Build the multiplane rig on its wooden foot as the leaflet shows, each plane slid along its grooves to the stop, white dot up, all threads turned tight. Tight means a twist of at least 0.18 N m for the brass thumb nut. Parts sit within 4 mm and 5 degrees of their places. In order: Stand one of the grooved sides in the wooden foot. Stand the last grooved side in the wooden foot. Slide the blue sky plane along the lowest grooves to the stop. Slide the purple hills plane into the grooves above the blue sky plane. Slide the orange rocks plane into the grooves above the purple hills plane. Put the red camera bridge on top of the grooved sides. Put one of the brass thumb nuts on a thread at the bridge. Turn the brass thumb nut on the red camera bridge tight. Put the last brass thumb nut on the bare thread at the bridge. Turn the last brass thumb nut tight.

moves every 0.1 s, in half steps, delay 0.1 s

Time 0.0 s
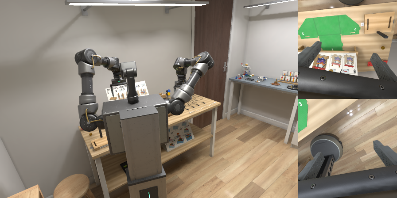C522 R560633590500600500597500523110e589553535 L432613567500600501403500477110e402528503

hold
R500496500 L500496500
R500490500e500490500 L500490500e500490500
R500478500e500478500 L500478500e500478500
R500466500e501466502 L499466498e498464501
R499456498e500458500 L499458498e500456500
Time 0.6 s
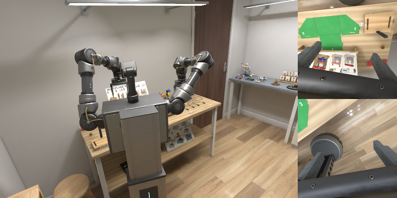C522 R561631590500600500597500523110e589551535 L433611567500600501403500477110e402526503

R499448498e499450498 L499448498e501452498
R499442498e497446497 L500442500e503450495
R500446500e498450499 L500446500e501452498
R500452500e500454500 L500452500e500454500
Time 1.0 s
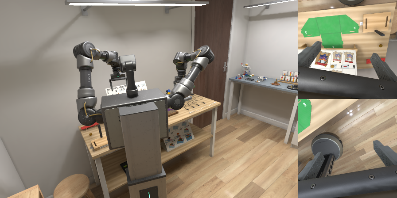C522 R560620590500600500597500523110e589539534 L433599567500600500403500477110e402515503

R500454500e500454500 L500454500e500454500
R500454500e500454500 L500454500e500454500
R500452500e498454501 L498452501e500454500
R500454500e500454500 L498454499e500454500
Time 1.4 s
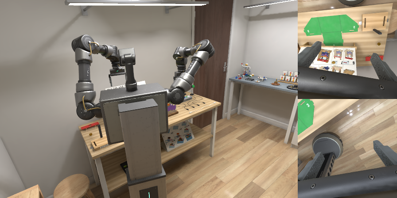C522 R561611590500600500597500523110e589530534 L433590567500600500403500477110e402506503

R498454499e500454500 L500454500e500454500
R498456499e500454500 L500456500e500454500
R500454500e500454500 L500454500e500454500
R500454500e500454500 L500454500e500454500
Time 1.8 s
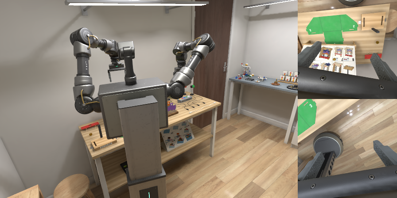C522 R560603590500600500597500523110e589523535 L433582567500600501403500477110e402499503

R500452500e500454500 L500452500e500454500
R499454498e500454500 L499454498e500454500
R500456500e500456500 L499456498e498454501
R500456500e500456500 L500456500e500454500
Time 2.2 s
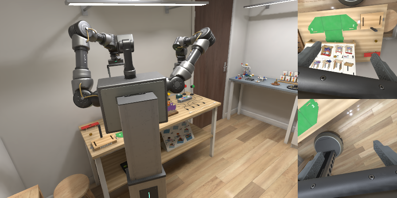C522 R560593590500600500597500523110e589512534 L432572567500600500403500477110e402488503

R500456500e501456502 L500456500e501456502
R500454500e500456500 L500456500e500454500
R500456500e500454500 L500456500e498454501
R500460500e502456501 L500460500e499454502
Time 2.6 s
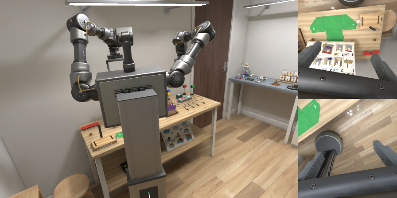C522 R561584590500600500597500523110e589503535 L433563567500600500403500477110e402479503

R499468498e503462503 L498468499e497458505
R499480498e503476503 L499482498e497474505
R500492500 L500492500e499490502
hold
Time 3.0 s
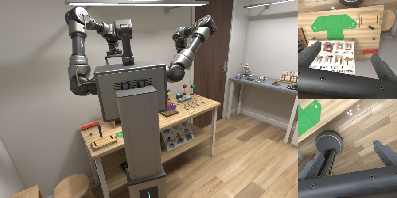C522 R561579590500600500597500523110e589498535 L433558566500600501403500477110e402473504

hold
hold
hold
B500500499
B500500494
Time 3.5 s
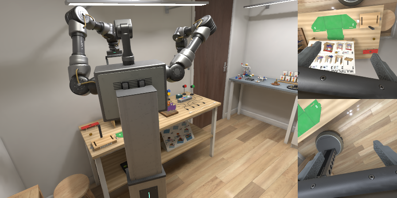C522 R561579590500600500597500523110e589498535 L433558567500600500403500477110e402473504

B500500486
R500500500 B500500476
R504500499 B500500468
B500500459
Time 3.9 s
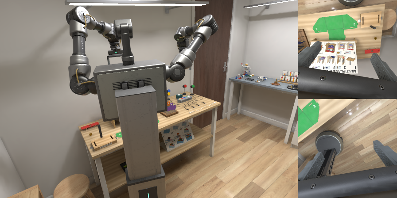C522 R566578585500600500598500518110e594498527 L438558569500600500402500482110e405473508

B500500452
B500500445
R501498498 L502500499 B500500438
B500500432
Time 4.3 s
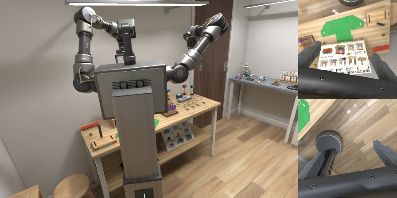C522 R585579570500600500600500503110e603498507 L455558572500600500400500497110e414473518

R501500498 B500500427
B500500423
L501498498 B500500420
B500500418
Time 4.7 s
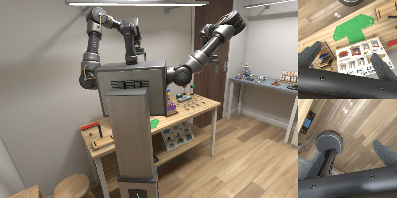C522 R606579542500600500598500481110e611498476 L480558573500600500402500519110e428473529

B500500416
B500500417
R498498499 B500500417
B500500420
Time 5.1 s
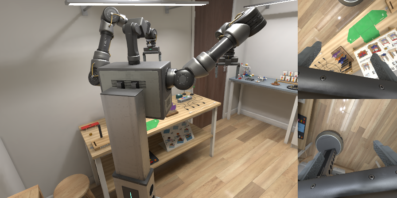C522 R623579506500600500591500458110e611498441 L508558568500600501409500543110e447473538

B500500422
B500500426
B500500429
B500500435
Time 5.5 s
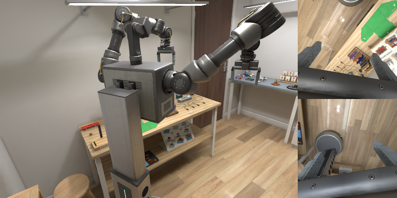C522 R629579474500600500580500440110e605498417 L529558558500600501420500560110e461473541

B500500441
B500500448
R499498502 B500500455
L497500503 B500500464
